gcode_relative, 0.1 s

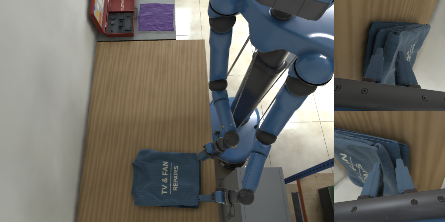R 477 115 76, 59 -23 -77, -58 54 -61, 26. L 617 270 73, 61 -56 -56, 41 -38 83, 25. Base. Camera 802 272 1499, -24 -31 -92, -75 66 -3

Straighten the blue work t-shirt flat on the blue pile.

T1 G91 G1 X-1.9 Y1.9 Z3.2 A0.7 B0.6 C0.3 S25.8
T2 G91 G1 X-1.5 Y1.8 Z3.2 A0.2 B0.1 C0.0 S24.9
